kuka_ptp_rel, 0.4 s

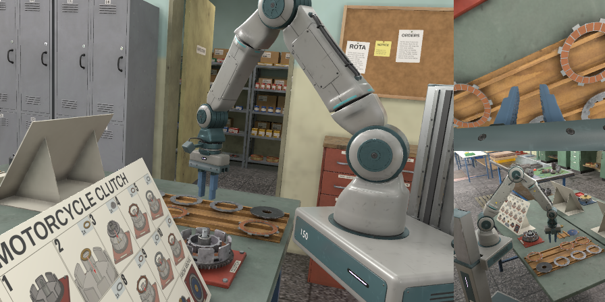R joints 45 34 -13 115 13 33 -104, 322 -374 97, 0 0 -100, 62 -79 0, 28. Torso joints 598. Base. Camera 604 668 415, -30 -94 -17, -95 29 8

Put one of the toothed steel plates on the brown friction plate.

PTP_REL {A1 9.65, A2 7.33, A3 0.79, A4 -10.41, A5 0.68, A6 3.17, A7 -9.87}
